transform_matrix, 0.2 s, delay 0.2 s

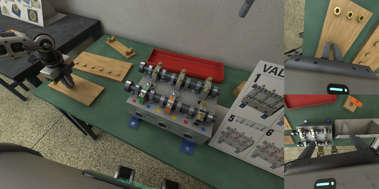R 468 -178 358, 0 0 -100, 0 -100 0, 110. L 398 427 38, 0 0 -100, 100 -8 0, 12. Base. Head 14 53. Camera 112 19 471, 58 15 -80, 25 -97 0
right matrix: 1.000 0.000 0.000 0.468 0.000 -1.000 0.000 -0.178 0.000 0.000 -1.000 0.358; gripper: 0.110
left matrix: 0.080 0.997 0.003 0.398 0.997 -0.080 0.005 0.427 0.005 0.002 -1.000 0.038; gripper: 0.012
base: 0.000 0.000 0.000
head: 0.252 0.931

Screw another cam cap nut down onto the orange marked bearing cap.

right matrix: 1.000 0.000 0.000 0.468 0.000 -1.000 0.000 -0.178 0.000 0.000 -1.000 0.359
left matrix: -0.287 0.958 0.001 0.395 0.958 0.287 -0.005 0.389 -0.005 -0.001 -1.000 0.112; gripper: 0.000
